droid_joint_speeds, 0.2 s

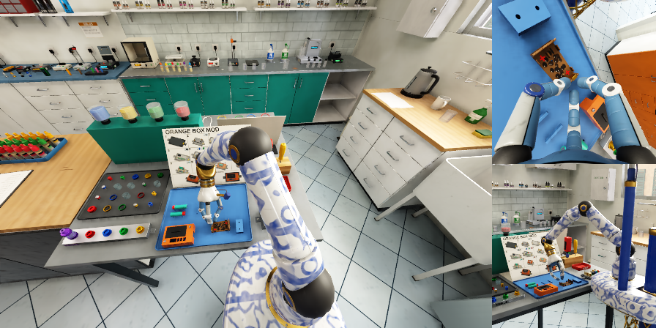R joints -23 44 12 96 12 73 -93, 330 262 53, -61 0 -79, -40 86 31, 14, tips 0 -15 147, 13 7 147, -13 8 147. Torso joints 593. Base. Camera 20 144 717, 68 -6 -73, -9 -100 0

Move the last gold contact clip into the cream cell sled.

[-0.06, -0.01, 0.03, 0.18, -0.01, -0.16, 0.00, 0.87, 0.000, 0.000, 0.000, 0.000, 0.000, 0.000, 0.000, 0.000, 0.000, 0.000, 0.000, 0.000, 0.00]
